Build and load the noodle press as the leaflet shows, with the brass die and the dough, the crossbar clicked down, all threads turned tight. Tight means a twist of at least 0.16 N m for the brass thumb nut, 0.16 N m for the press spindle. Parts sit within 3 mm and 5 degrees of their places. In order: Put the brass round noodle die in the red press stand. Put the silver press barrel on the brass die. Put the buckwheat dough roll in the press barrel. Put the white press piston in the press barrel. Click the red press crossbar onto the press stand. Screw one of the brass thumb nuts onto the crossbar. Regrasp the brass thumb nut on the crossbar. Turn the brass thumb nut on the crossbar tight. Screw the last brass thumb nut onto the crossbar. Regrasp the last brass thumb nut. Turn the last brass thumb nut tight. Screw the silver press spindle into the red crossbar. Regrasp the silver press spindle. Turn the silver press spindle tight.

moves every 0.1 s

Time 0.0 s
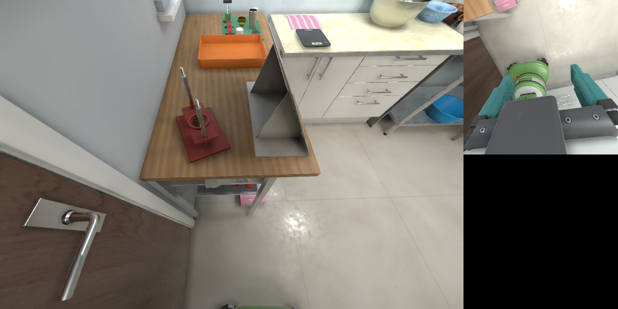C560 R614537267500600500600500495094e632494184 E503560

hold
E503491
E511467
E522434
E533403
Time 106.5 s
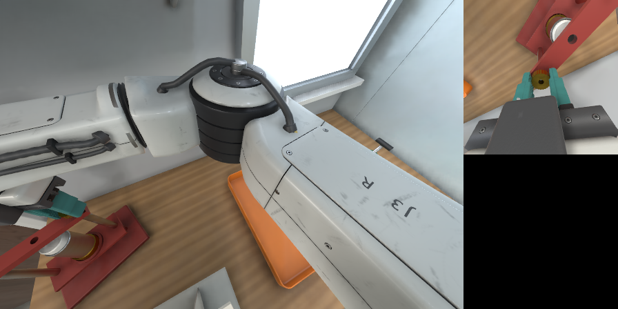C555 R415583273500600500400500501029e500531287 E494554

R500500500500556500500
R500500500500557499500e499501499
R500500500500557500500
R500500500500557500500e500501500
R501500500500557499500
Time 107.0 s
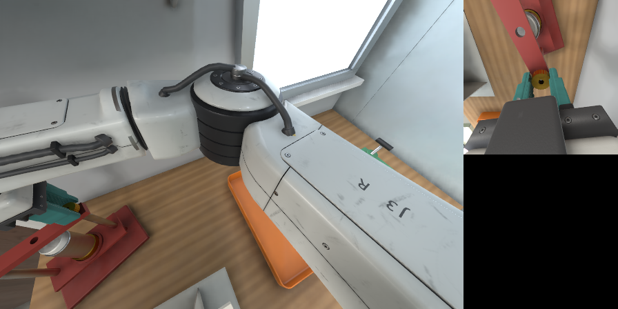C555 R415583273500600500451500587029e500532286 E494554

R500500500500556500500e500499500
R500500500500556500500
R500500500500557500500
R501500500500557500500e500503500
R501500500500557500500
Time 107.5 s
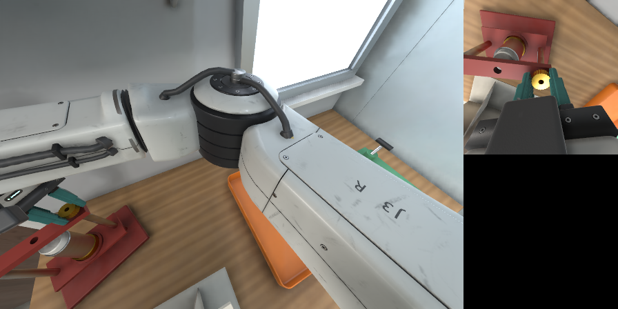C555 R415583273500600500551500586029e500533286 E494554

R500500500500556500500e501501500
R500500500500556500500
R500500500500557500500
R500500500500557500500e501502500
R500500500500557500500
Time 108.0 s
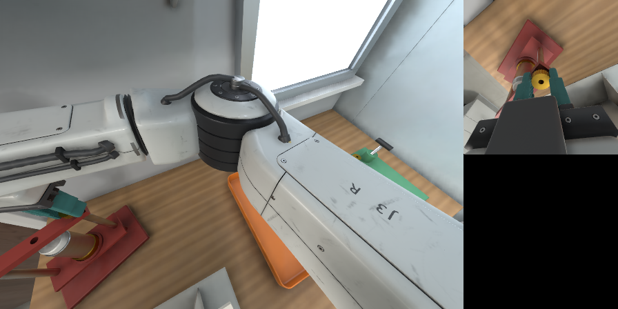C555 R415583273500600500600500499029e500534286 E494554

R500500500500557500500
R500500500500556500500e501503500
R500500500500552500500
R500500500500534500500
hold
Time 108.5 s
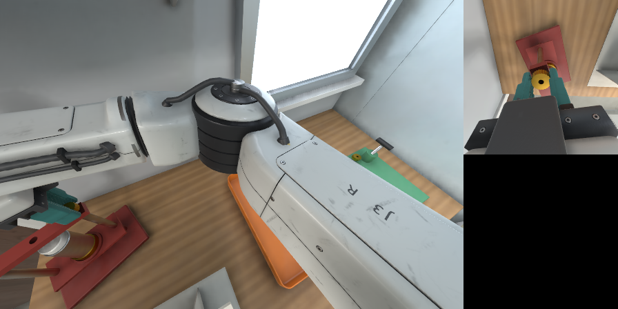C555 R415583273500600500561500421029e500536286 E494554

hold
hold
R500500500500500500510
R500500500500500500509
hold
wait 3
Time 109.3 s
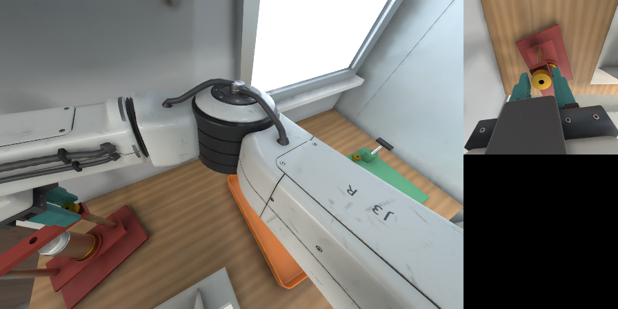C555 R415583273500600500559500420038e500536286 E494554

R500499499500488500500
R500499499500465500500e502495501
R500500500500449500500
R501500500500444500500
R500500500500444500500e502496501
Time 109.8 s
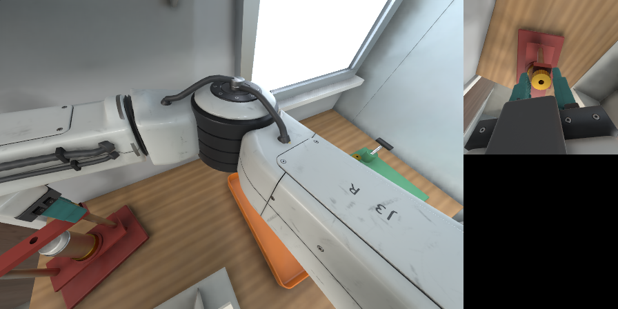C555 R415583273500600500596500472038e500535286 E494554

R500499500500444500500
R500499500500443500500
R500500499500443500500e499498500
R500499500500444500500
R500499500500444500500e499495500
